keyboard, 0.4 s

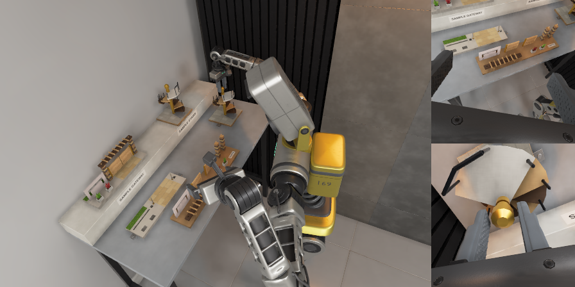R -83 952 1401, 0 100 0, -66 1 -75, 33. L -96 644 523, -42 58 70, 88 6 48, 110. Base. Camera 1153, -9 70 71, 99 12 0

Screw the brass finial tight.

R> x15
